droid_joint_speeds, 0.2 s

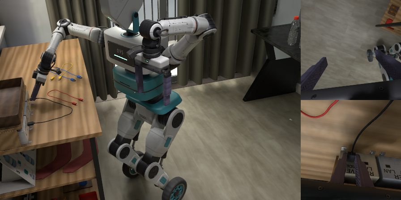R joints 114 78 -127 120 -122 68 -101, 472 -429 52, 43 -24 -87, 50 87 0, 20. L joints -1 135 11 84 135 -100 4, 367 452 361, 0 0 -100, 0 -100 0, 128. Torso joints 285. Base. Camera 1106 1209 991, -59 -62 -52, -71 71 -4

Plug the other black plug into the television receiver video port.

[-0.02, -0.05, 0.01, -0.10, 0.03, -0.04, -0.05, 1.00, 0.00, 0.00, 0.00, 0.00, 0.00, 0.00, 0.00, 0.00, 0.000, 0.000, 0.000, 0.00]
